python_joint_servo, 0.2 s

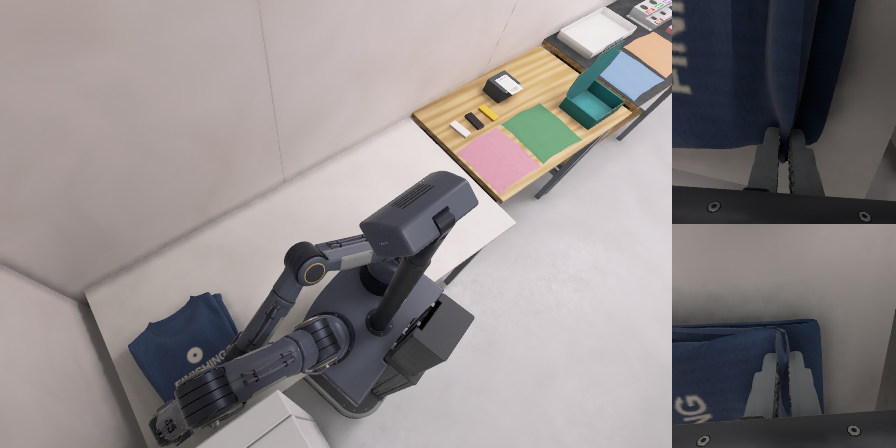R joints -66 87 20 56 -35 56 17, 204 378 69, 6 9 -99, -97 22 -4, 8. L joints 67 28 -2 102 7 24 2, 253 599 69, 19 6 -98, -96 23 -17, 7. Torso joints 574. Base. Camera -70 338 1355, 28 -38 -88, -76 -65 4
right.servo_j([-1.159, 1.527, 0.344, 0.986, -0.613, 0.969, 0.294])
right.gripper.move(0.008)
left.servo_j([1.164, 0.497, -0.032, 1.773, 0.115, 0.420, 0.029])
left.gripper.move(0.007)
torso.move(0.574)
base.move(0.000, 0.000, 0.000)

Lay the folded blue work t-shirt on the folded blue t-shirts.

right.servo_j([-1.167, 1.532, 0.345, 0.987, -0.609, 0.965, 0.301])
right.gripper.move(0.006)
left.servo_j([1.150, 0.501, -0.055, 1.771, 0.097, 0.422, 0.042])
left.gripper.move(0.006)
